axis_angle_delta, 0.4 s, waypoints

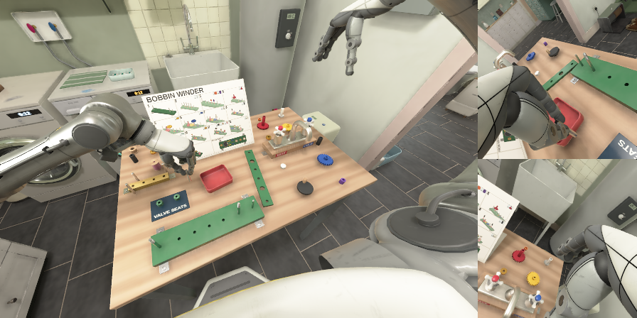R 527 -423 362, 0 0 -100, 100 0 0, 104, tips 9 -10 133, 25 112 135, 7 113 135, -11 113 131. L 465 37 122, -1 -5 -100, 20 98 -5, 0, tips 17 -40 134, 18 -58 136, 7 -48 69, -11 -45 61. Base. Head -18 48. Camera 130 -26 512, 64 -20 -74, -30 -95 0

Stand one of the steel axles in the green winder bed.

right position: 0.0 0.0 0.0; rotation: -0.14 -0.98 -0.12 0.1
left position: -1.3 -1.6 -1.9; rotation: -0.10 0.13 -0.99 2.3; thumb: 0.0 -0.9 -0.3; index: 0.2 0.9 -0.4; middle: 0.0 0.0 -0.1; ring: 0.0 -0.1 0.0
base: 0.0 0.0 0.0
